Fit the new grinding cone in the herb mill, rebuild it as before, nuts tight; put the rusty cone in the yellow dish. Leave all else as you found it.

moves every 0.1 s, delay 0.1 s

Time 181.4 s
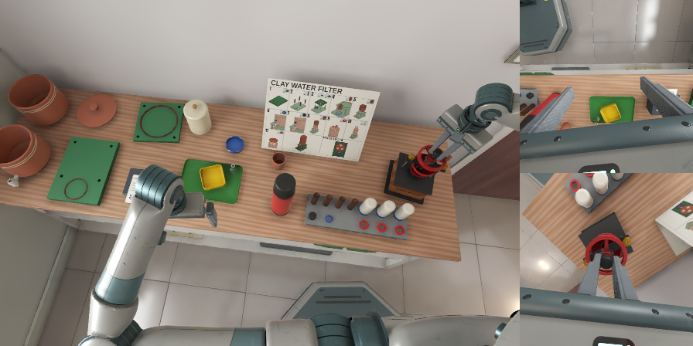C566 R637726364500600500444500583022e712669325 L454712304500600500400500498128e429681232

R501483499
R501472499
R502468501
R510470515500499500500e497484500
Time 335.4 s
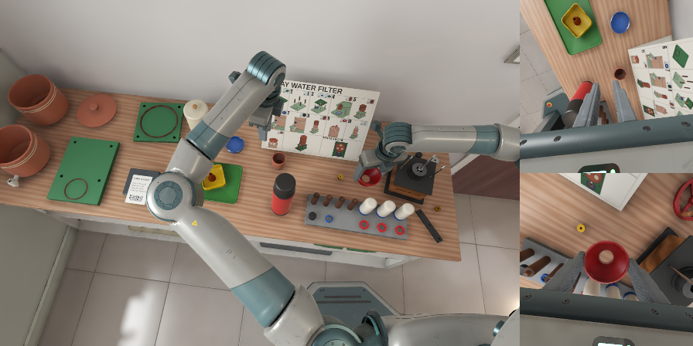C566 R594757360500600500598500521082e676675340 L504711372500600500532500595025e457663304

R513416500500471500500e511456493
R527422501499465500500e522461489
R543432502499463500500e535469485
R561452503500462500500e549483481
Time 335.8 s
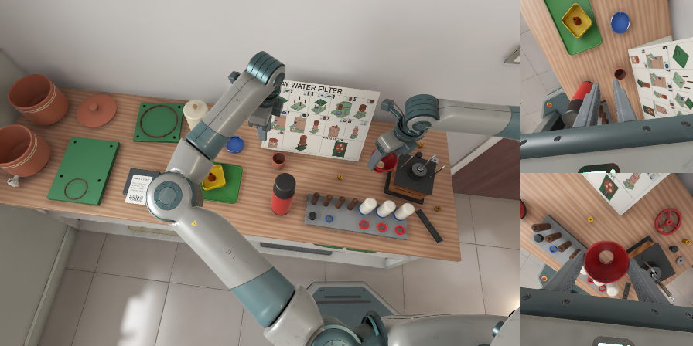C566 R600724360500600500584500555082e684656336 L504711372500600500532500595025e457663304

R574473504500462500500e558498478
R579490505500463500500e561508475
R574500505500466499500e555512475
R555507504500474499500
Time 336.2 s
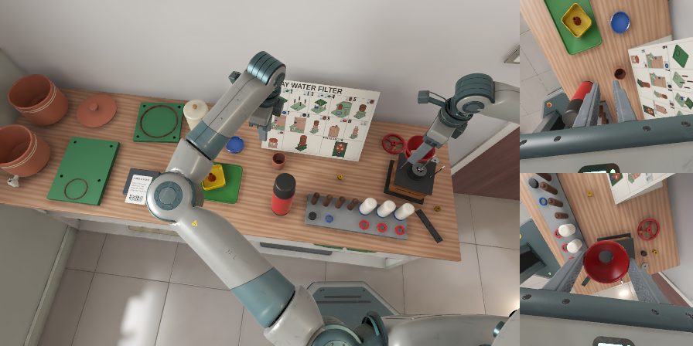C566 R626715363499600500550500587082e706656327 L504710372500600500532500595025e457663304

R534511502500483499500
R515510500
hold
hold
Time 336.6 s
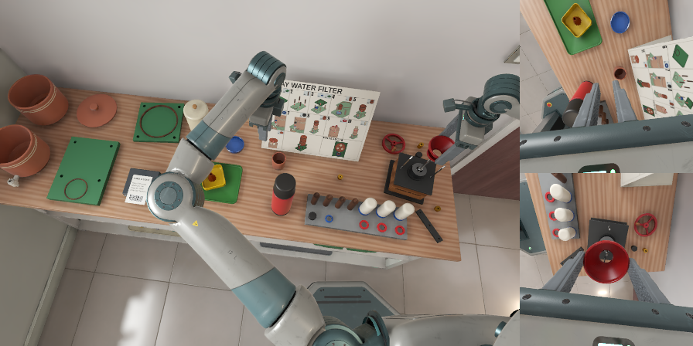C566 R637719364500600500532500595082e712659324 L504710372500600500532500595025e457663304

hold
R500505499
R501513499
R501525499
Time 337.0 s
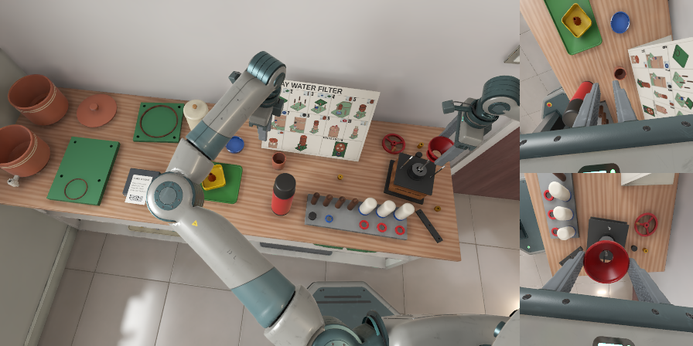C566 R637721364500600500532500595082e712660324 L504710372500600500532500595025e457663304

R501533499
R500539499
R500539499
R500539499e501520501
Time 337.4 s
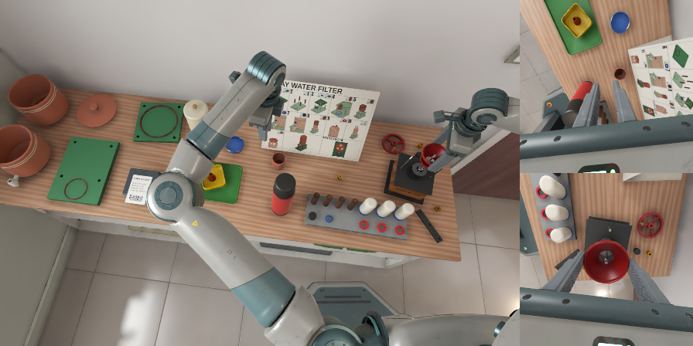C566 R637732364500600500532500595082e713666325 L504711372500600500532500595025e457663304

R501537499e500518501
R500529499
R500521499
R500513498
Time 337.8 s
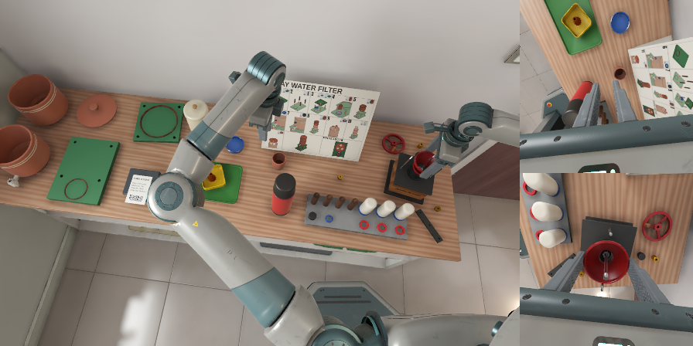C566 R637746364500600500532500595082e713673325 L504710372500600500532500595025e457664304

R501509498
hold
hold
R500500499
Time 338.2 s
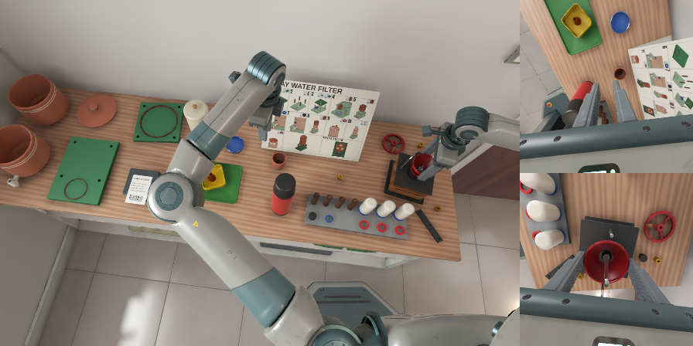C566 R637748364500600500532500595082e713675325 L504710372500600500532500595025e457664304

hold
hold
R500500499500499500511
hold
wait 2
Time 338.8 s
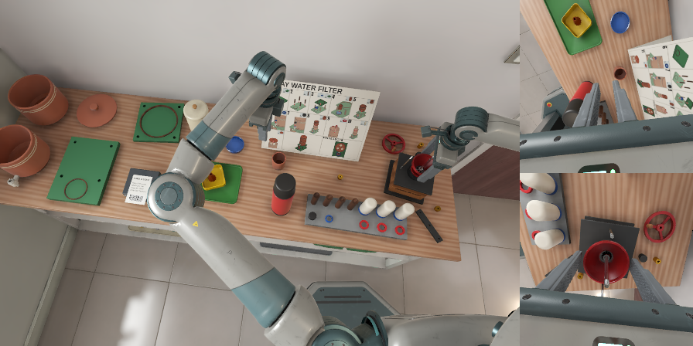C566 R637748364500600500531500595093e713675325 L504711372500600500532500595025e457664304

R501494499
R501486499
R501470499
R500451499
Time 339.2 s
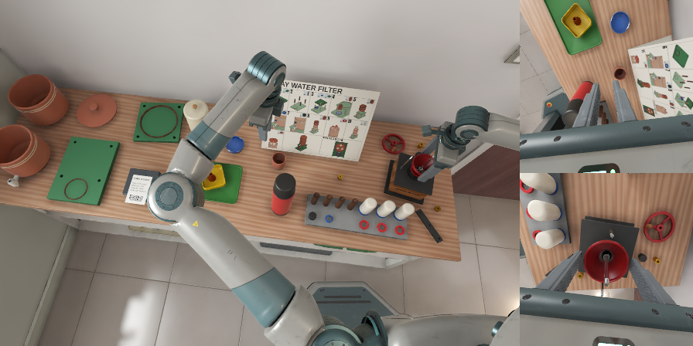C566 R637747364500600500531500595093e713674325 L504711372500600500532500595025e457664304

R502438493500503500500
R506436481500508500500e507466491
R512450461500514500460e518471483
R519471441500520500460e529481475
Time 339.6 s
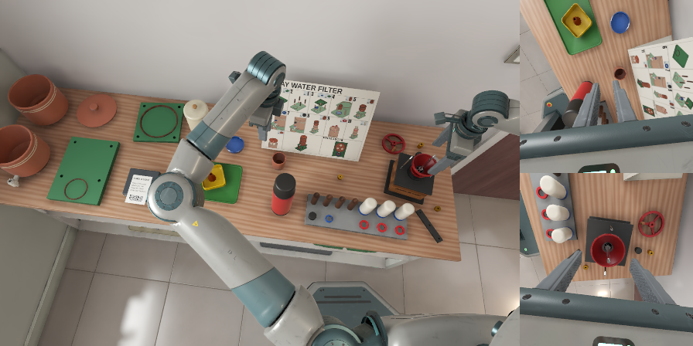C566 R638725360500600500537500593093e716661322 L504711372500600500532500595025e457664304

R523494427499525500460e537494470
R525511422499527500500e539503468
R522531429499528500500e533514473
R517552444498528500464e525527481
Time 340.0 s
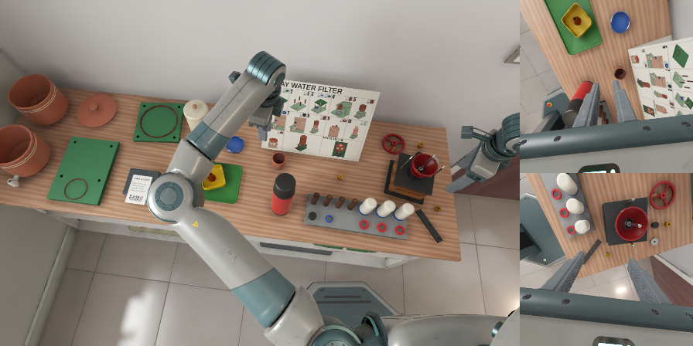C566 R645722339500600501559499581069e726660313 L504710372500600500532500595025e457664304

R511569460498528500500e516537490
R507579476498528501500
R504580486499523501500
R502577493500514500500
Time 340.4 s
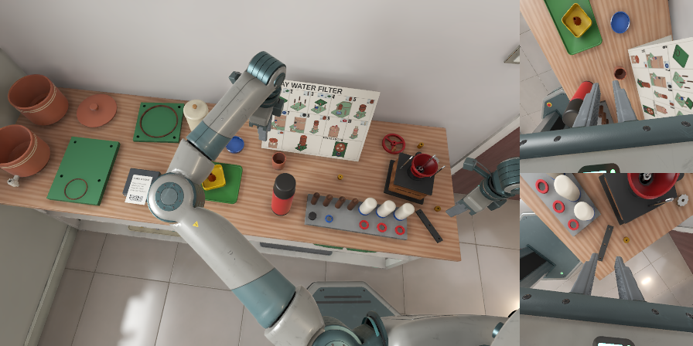C566 R650744323500600500583499555033e733671308 L504711372500600500532500595025e457664304

R501565496500506500500
R500548498
R500528499e498516500
R500513499e499504501
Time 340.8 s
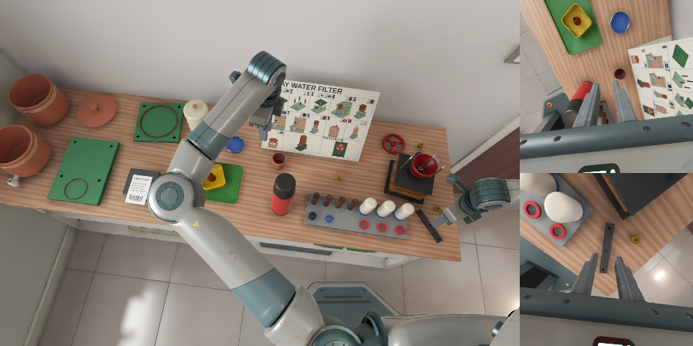C566 R651770322500600499590500544033e733687308 L504710372500600500532500595025e457664304

Re499500501
hold
hold
R500505500
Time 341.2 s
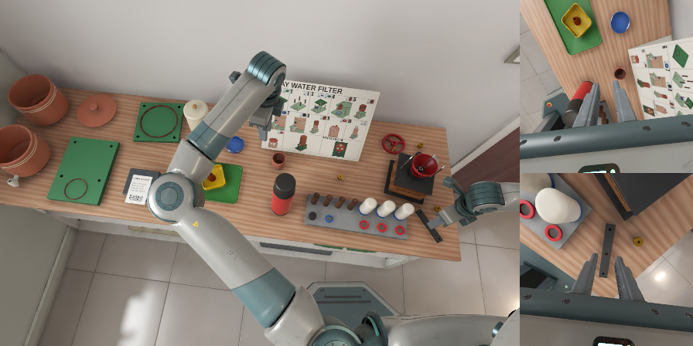C566 R651772321500600500590500544033e733687308 L504710372500600500532500595025e457664304

R500513500
R500522500
R500527500
R500523500
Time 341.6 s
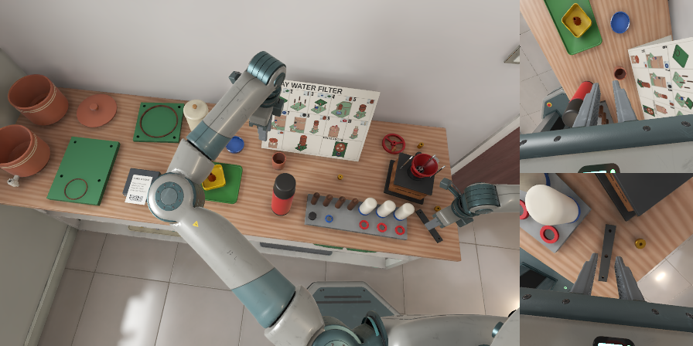C566 R651778322500600499590500544033e732691308 L504710372500600500532500595025e457664304

R500516499
R500507499
hold
hold
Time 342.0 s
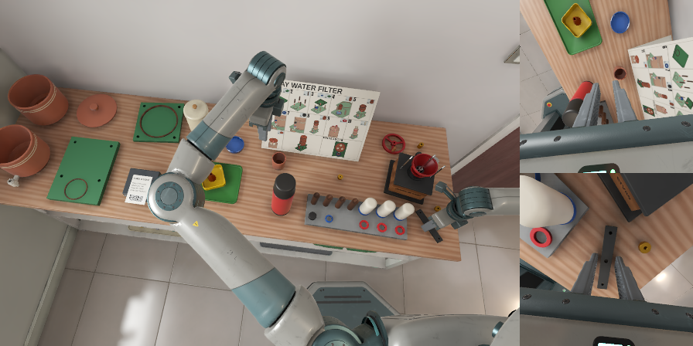C566 R651783322500600500590500544033e732694308 L504710372500600500532500595025e457664304

R500499499501500500467
hold
R500499499500500500500
hold
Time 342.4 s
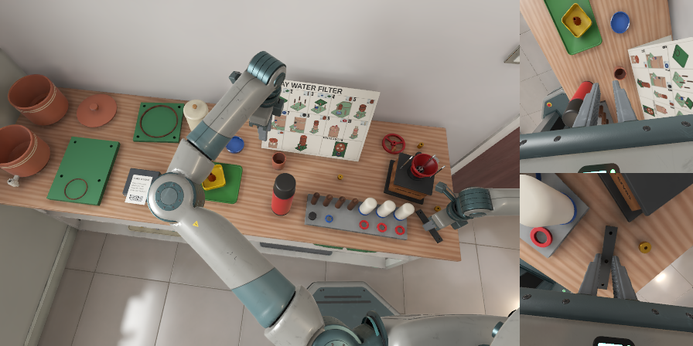C566 R651783322500600500590500544020e732694308 L504710372500600500532500595025e457664304

hold
hold
R500492500
R500483500
R500466500
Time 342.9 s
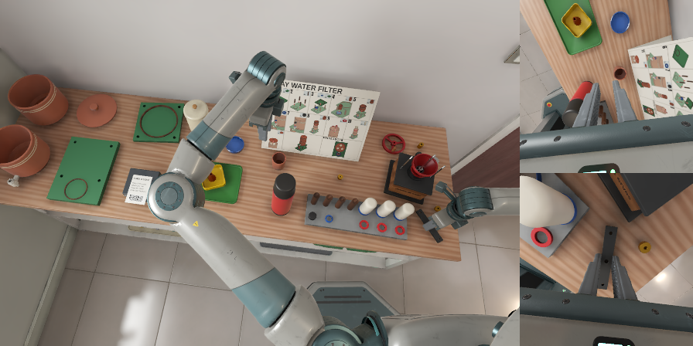C566 R650780322500600500590500544020e732693308 L504711372500600500532500595025e457664304

R500451499e504471501
R500437499e504461501
R501429499500499500500
R500424501500492500500
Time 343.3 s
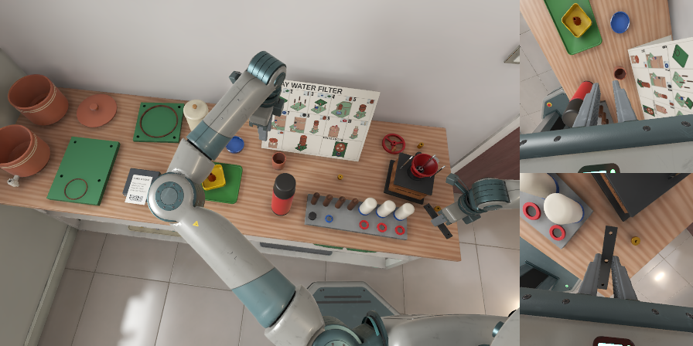C566 R651761322500600500590500544020e733681308 L504711372500600500532500595025e457664304

R499423504500483500500
R496424511500477500500
R493428520500475499500
R488439535500475499500e481467515
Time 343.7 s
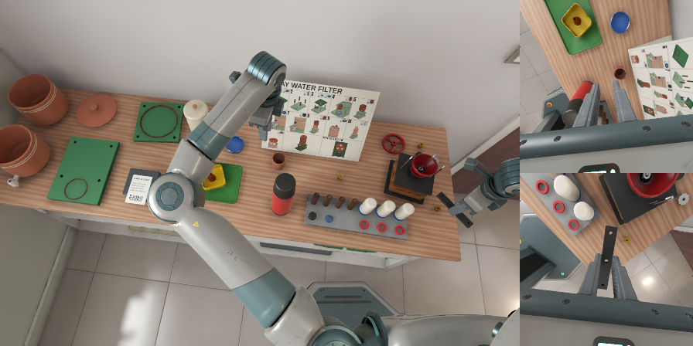C566 R650734326500600500576500565020e733666308 L504710372500600500532500595025e457664304

R484452549500475500500e474476521
R481471561500475500500e469486526
R480487567500475500500
R481498566501476500500
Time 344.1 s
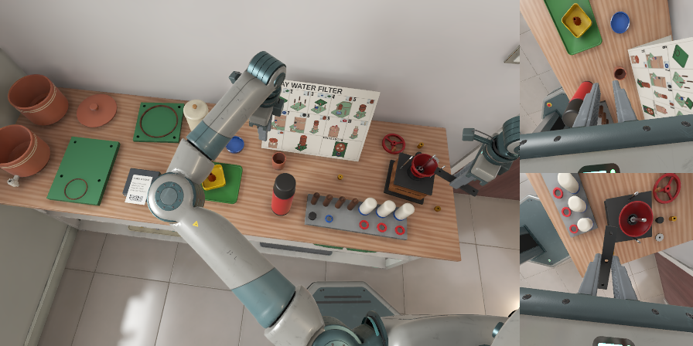C566 R643721346500600499553501585020e722660317 L504711372500600500532500595025e457664304

R482503559501479500500
R488508542502484500500
R493511525502490500500
R498509510502495500500
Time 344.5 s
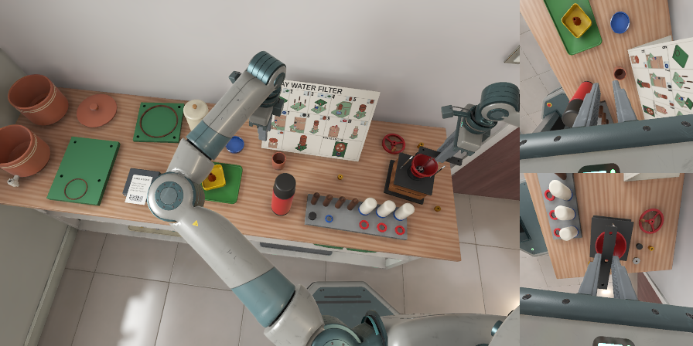C566 R638724363500600499533501594020e713662324 L504711372500600500532500595025e457664304

hold
hold
hold
hold
R500502500
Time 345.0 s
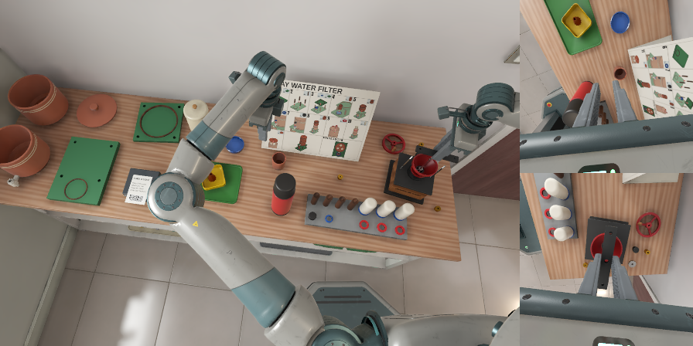C566 R637725364500600500532500595020e713663324 L504710372500600500532500595025e457664304

R500505500
R500507499
R501507499
R501507498
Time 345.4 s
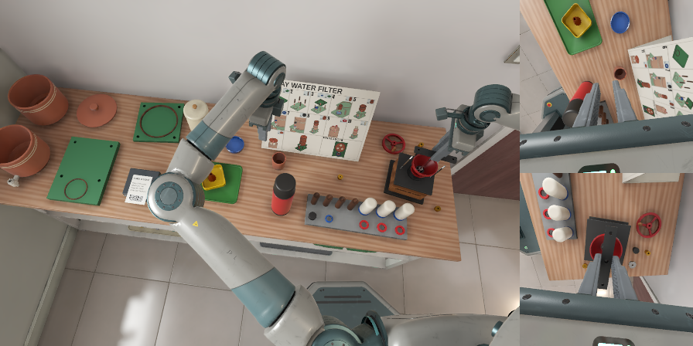C566 R637728364500600500532500595020e713665325 L504711372500600500532500595025e457664304

R501507499
hold
hold
hold
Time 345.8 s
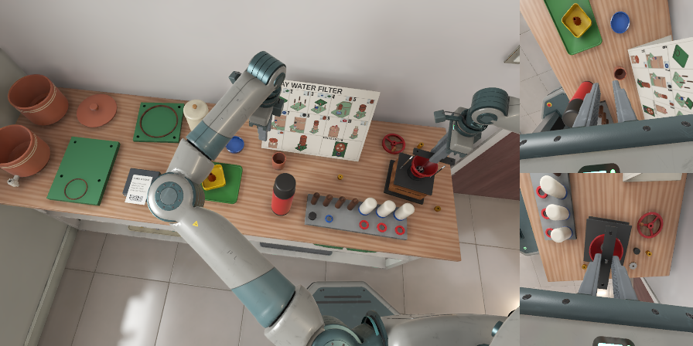C566 R637730364500600500532500595020e713666325 L504711372500600500532500595025e457664304

hold
R500504499
R500510498e499503501
R501515498
R501515499
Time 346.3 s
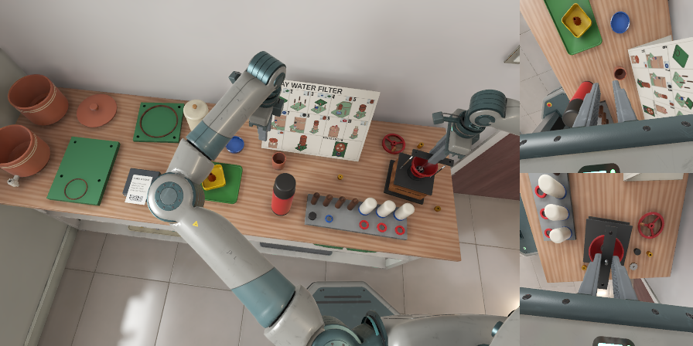C566 R637733364500600500532500595020e713667325 L504711372500600500532500595025e457664304

R501513499
R500509499
R500504499
hold
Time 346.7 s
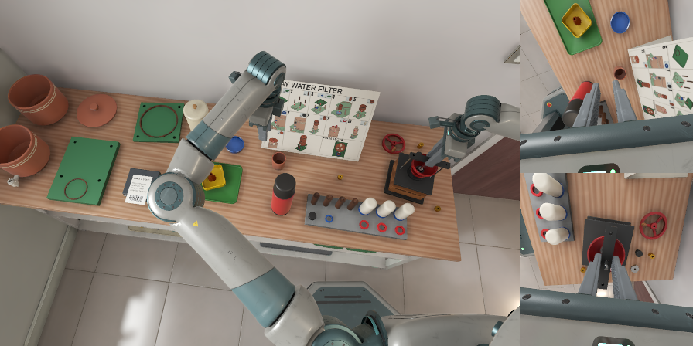C566 R637737364500600500532500595020e713669325 L504711372500600500532500595025e457664304

hold
hold
R501503499
R501507499
R501510499
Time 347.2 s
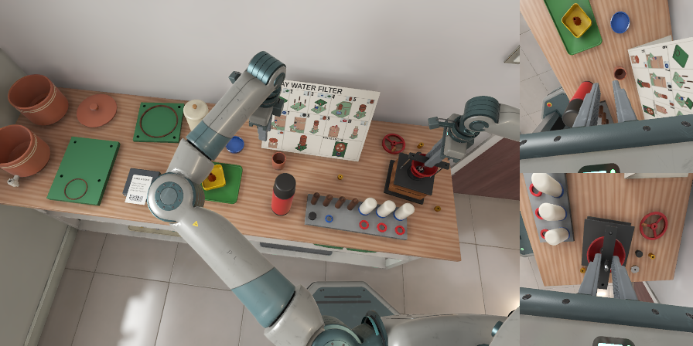C566 R637739364500600500532500595020e713670325 L504711372500600500532500595025e457664304

R500509499
R500506499
hold
hold
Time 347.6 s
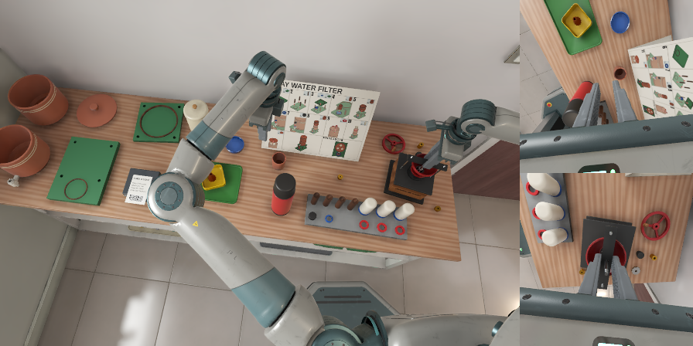C566 R637741364501600500532500595021e713671325 L504710372500600500532500595025e457664304

hold
R500500499
R500499500
hold
R499500501
R500500500
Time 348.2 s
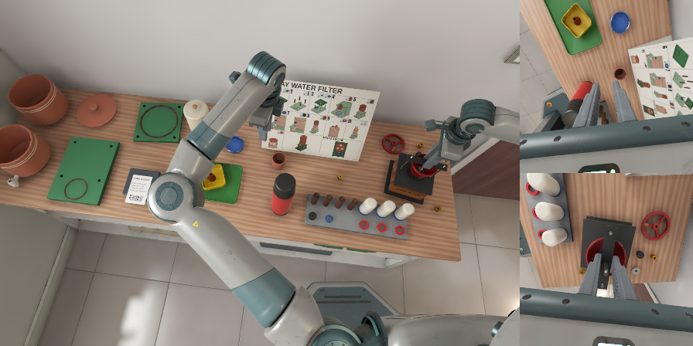C566 R637741364501600500532500595020e713671325 L504711372500600500532500595025e457664304

R500501499
R501501499
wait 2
R501500499
R502499498500499501500
hold
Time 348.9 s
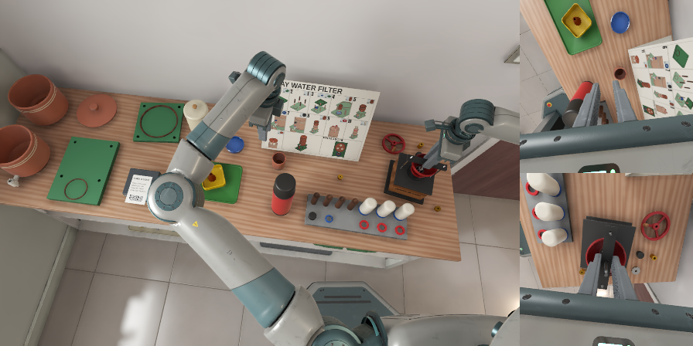C566 R637741364501600500532500595020e712671325 L504711372500600500532500595025e457664304

R502500498500498501500
R501501499501499501500
R500501499501501500500
hold
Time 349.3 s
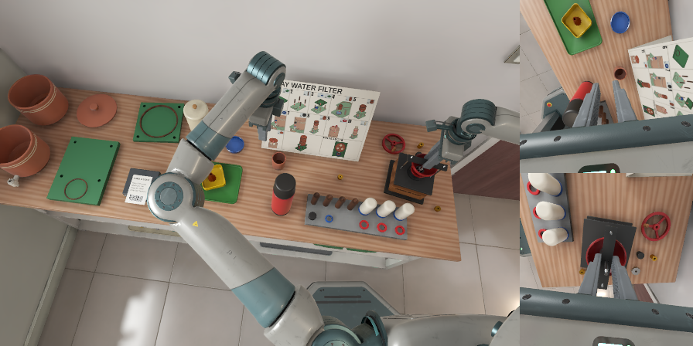C566 R637741364500600500531500595020e713671325 L504711372500600500532500595025e457664304

hold
R500501499500500501500
hold
hold
R500500499
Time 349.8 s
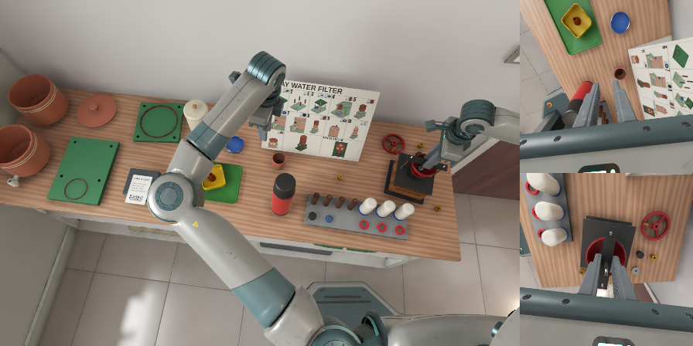C566 R637741364501600500531500595020e713671325 L504711372500600500532500595025e457664304

R499499500500501501500
hold
R498500500500501501500
R500500499
R501500499501499500500
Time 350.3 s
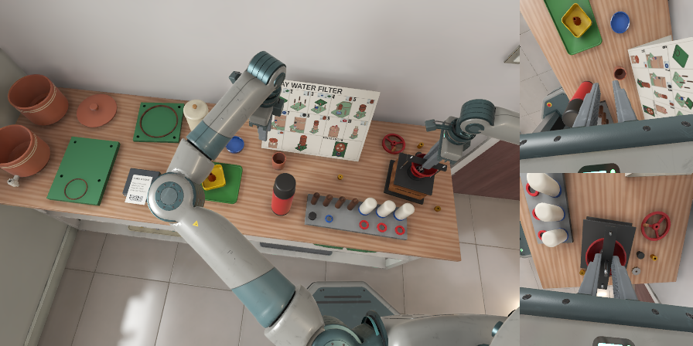C566 R637741364500600500532500595020e713672325 L504710372500600500532500595025e457664304

hold
hold
hold
R501500499
R501502499
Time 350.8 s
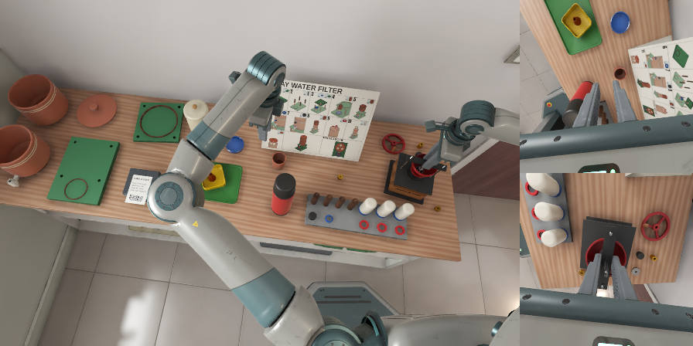C566 R637742364500600500531500595020e713672325 L504710372500600500532500595025e457664304

R500503499
R500502499
R500501499
hold
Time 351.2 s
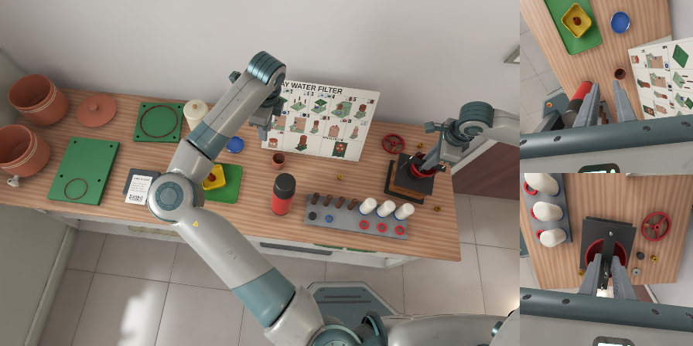C566 R637743364500600500531500595020e713673325 L504710372500600500532500595025e457664304

hold
R501500499500500500511
hold
hold
hold
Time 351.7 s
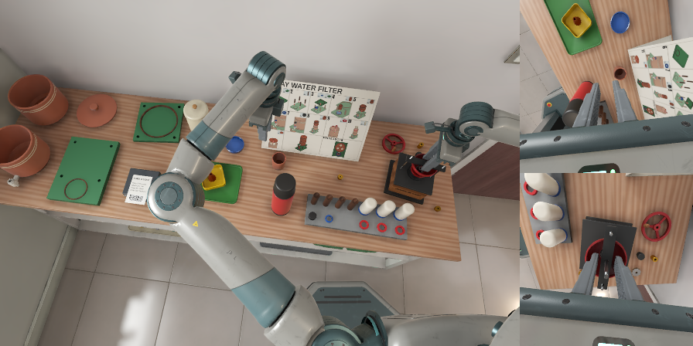C566 R637743364500600500531500595031e713673325 L504711372500600500532500595025e457664304

R500495499
R500488499
R500474499
R500458499e497477500
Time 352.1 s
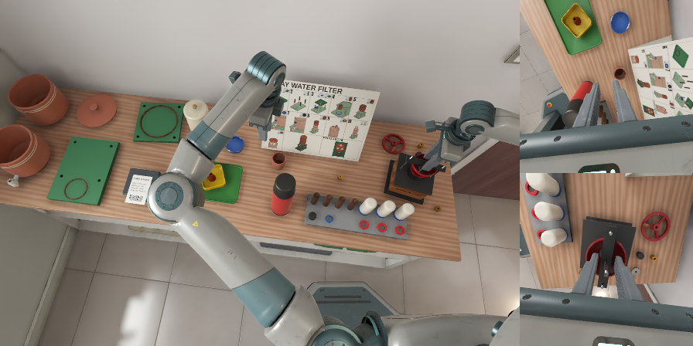C566 R637741364500600500531500595031e713672325 L504711372500600500532500595025e457664304

R506449493500501500500e503472495
R515448481500503500500e513471487
R529461466499506500500
R541478452499508500500
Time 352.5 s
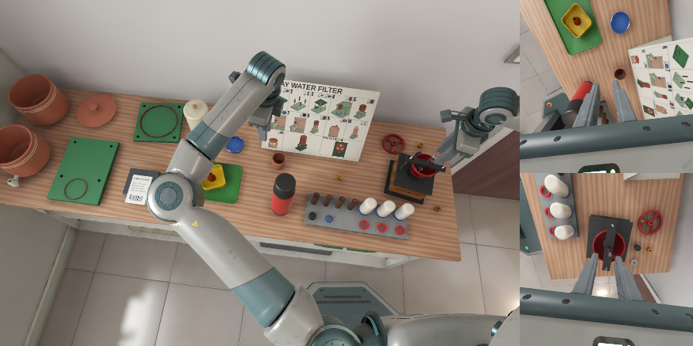C566 R642722358500600501535499594031e718661320 L504711372500600500532500595025e457664304

R546500447499509500500
R544521448500509500500
R535542458499509500500
R524560471499509500500
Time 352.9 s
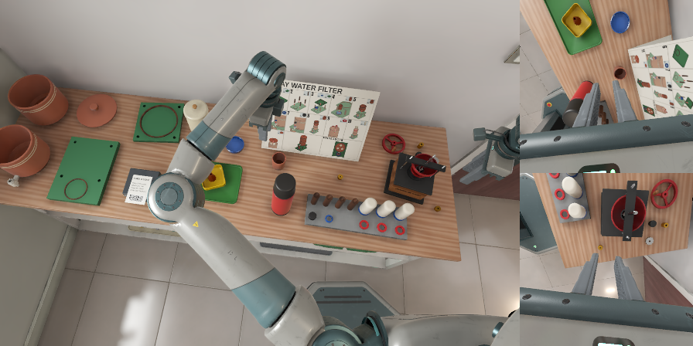C566 R656725343500600501544499590031e731663309 L504710372500600500532500595025e457664304

R513571483499509500500e514534488
R506576491499509500500e506535497
R503574495500507500500e500535500
R502570497e497536502
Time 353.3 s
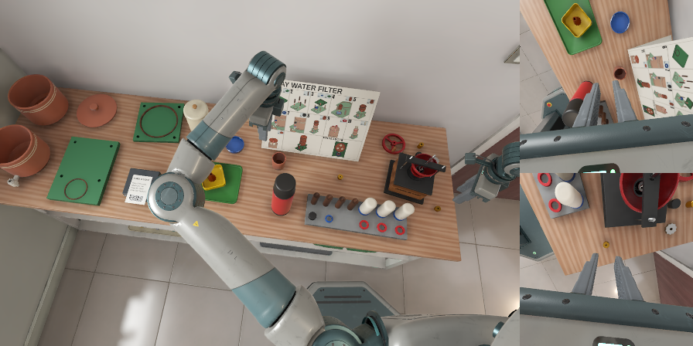C566 R660750337500600500553500585031e738674303 L504710372500600500532500595025e457664304

R501557499e497529502
R500541499
R500524499
hold
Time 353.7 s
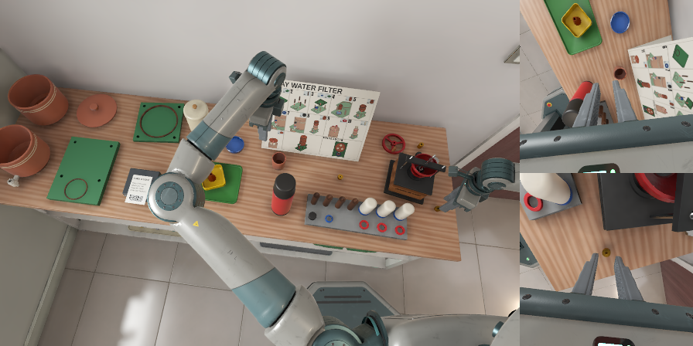C566 R661771337500600500555500583031e737686304 L504711372500600500532500595025e457664304

hold
hold
R499505500
R499512500
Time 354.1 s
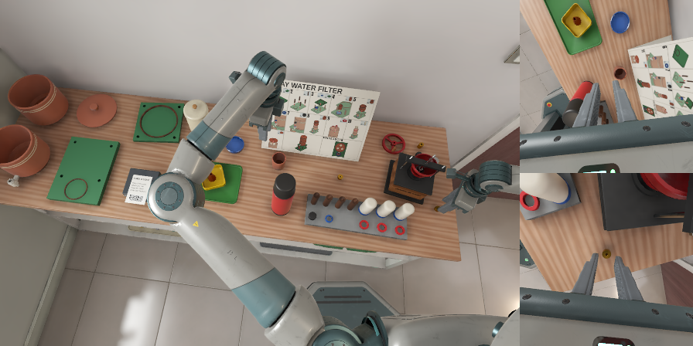C566 R661772337500600500555500583031e737687304 L504710372500600500532500595025e457664304

R499521500
R500525499
R500522499
R500515499
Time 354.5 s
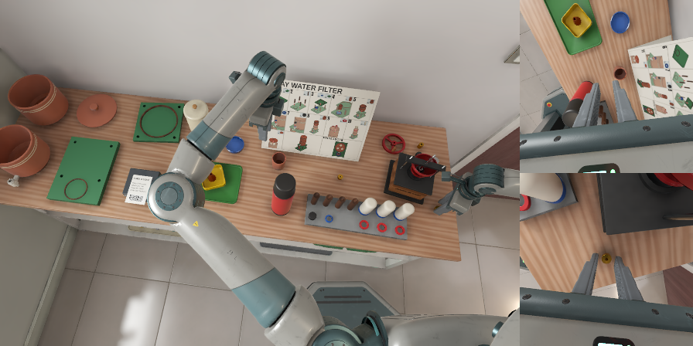C566 R661780337500600500555500583031e736691304 L504710372500600500532500595025e457664304

R500507499
hold
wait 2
R500499500500501500469
hold
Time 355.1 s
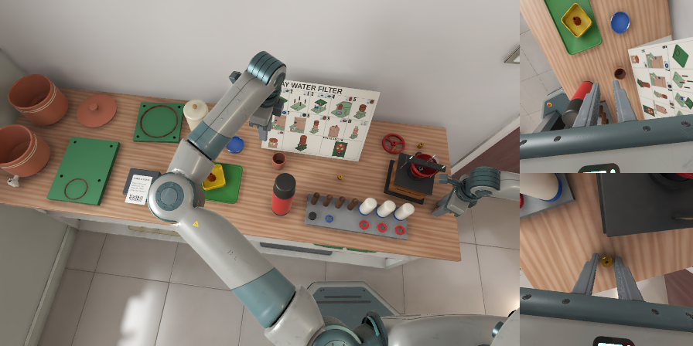C566 R661782337500600500555500584031e736692304 L504710372500600500532500595025e457664304

hold
hold
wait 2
R500492499
R500482499
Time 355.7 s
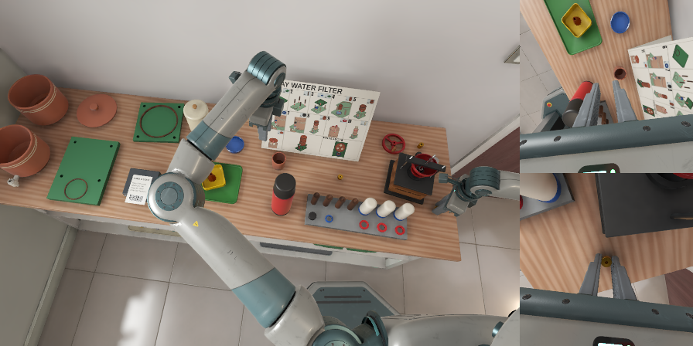C566 R660782337500600500556500583019e736692304 L504710372500600500532500595025e457664304

R500464499
R500450499e502473501
R500439500
R500438499500497500500
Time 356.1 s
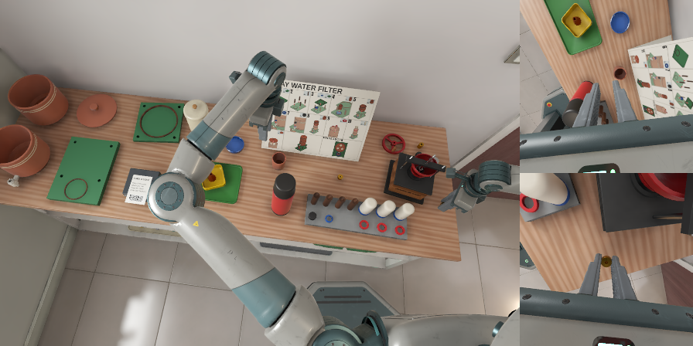C566 R660769337500600500556500583019e737687304 L504710372500600500532500595025e457664304

R500446498499485500500
R500457499499471500500
R500466500499457499500
R500470501500449500500e499484501
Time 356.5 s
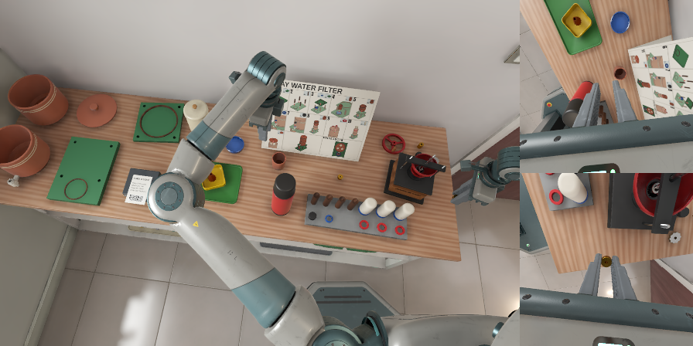C566 R660749337500600500529500596019e738676303 L504710372500600500532500595025e457664304

R499471502500444500500e498484502
R498471503500443500500e497485503
R497472505500442500500e495487505
R495472508500442500500
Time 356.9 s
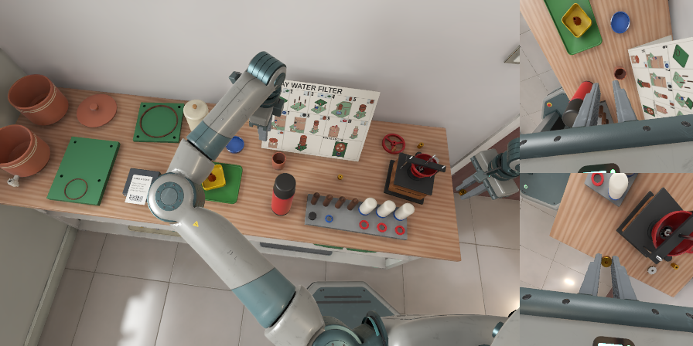C566 R660740338500600500468500595019e738672303 L504711372500600500532500595025e457664304

R494476512500442500500
R492480516500442500500
R490487520500442500500
R489493523500443500500e484498517
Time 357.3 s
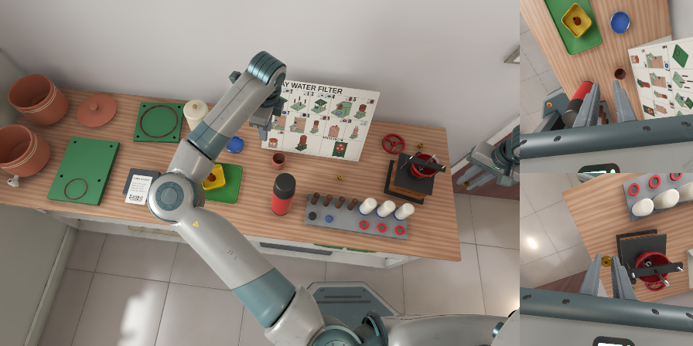C566 R657732344500600499409500542019e733668308 L504710372500600500532500595025e457664304

R488498525501443500500
R488499526501442501500
R488501525501442501500
R489503524500443500500
